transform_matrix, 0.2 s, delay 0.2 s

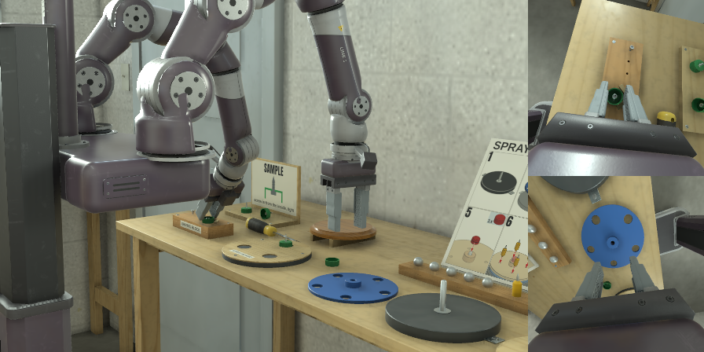R 403 -237 128, 0 0 -100, -99 14 0, 48. L 404 269 56, -2 65 -76, 100 1 -1, 29. Base. Camera -526 -1237 447, 58 80 -17, 81 -59 1
right matrix: -0.143 -0.990 0.001 0.403 -0.990 0.143 -0.002 -0.237 0.002 -0.001 -1.000 0.128; gripper: 0.048
left matrix: -0.001 1.000 -0.015 0.404 0.764 0.011 0.646 0.269 0.646 -0.011 -0.764 0.056; gripper: 0.029
base: 0.000 0.000 0.000

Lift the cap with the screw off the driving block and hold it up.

right matrix: -0.143 -0.988 0.058 0.413 -0.990 0.142 -0.008 -0.239 0.000 -0.059 -0.998 0.125
left matrix: 0.001 1.000 -0.013 0.404 0.764 0.008 0.645 0.269 0.645 -0.011 -0.764 0.061; gripper: 0.022
